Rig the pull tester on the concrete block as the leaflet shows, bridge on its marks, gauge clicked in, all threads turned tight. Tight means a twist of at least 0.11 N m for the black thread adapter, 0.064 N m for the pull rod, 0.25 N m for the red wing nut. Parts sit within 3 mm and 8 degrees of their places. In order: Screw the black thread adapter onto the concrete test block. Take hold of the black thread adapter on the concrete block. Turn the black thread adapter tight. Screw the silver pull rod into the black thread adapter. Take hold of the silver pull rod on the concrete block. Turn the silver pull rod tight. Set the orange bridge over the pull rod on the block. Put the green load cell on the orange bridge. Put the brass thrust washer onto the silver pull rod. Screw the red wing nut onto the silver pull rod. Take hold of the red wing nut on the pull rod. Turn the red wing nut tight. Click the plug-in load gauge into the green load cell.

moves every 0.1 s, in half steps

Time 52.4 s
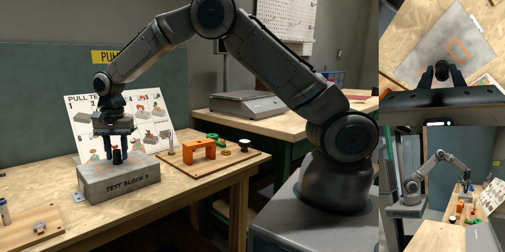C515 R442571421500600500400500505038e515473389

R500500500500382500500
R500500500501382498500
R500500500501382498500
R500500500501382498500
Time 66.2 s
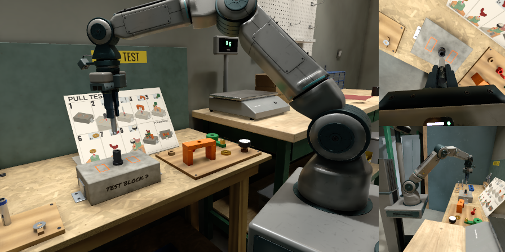C515 R443537420500600500529500596015e530468412

R502518501
R502538501
R502548501
R500544500
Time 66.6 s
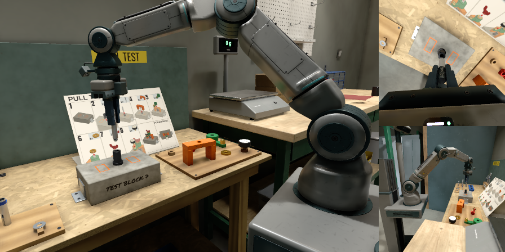C515 R443544420500600500529500596015e530469413

R500532500
R500522500
R500516500
R502512501
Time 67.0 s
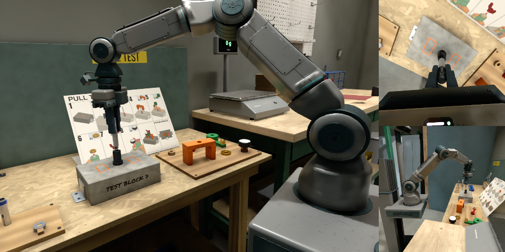C515 R443549420500600500529500596015e529470414

R502506501
R500502500
hold
hold
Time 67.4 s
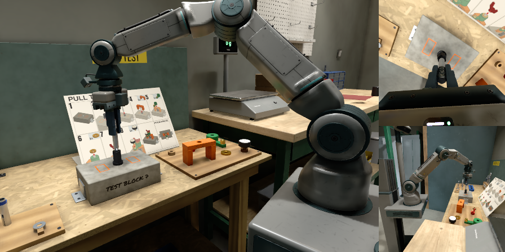C515 R443550420500600499530501596015e529470415

R501498498502546501500e497492479
R501498498502594501500
R501498498502616501500
R501498498502618501500
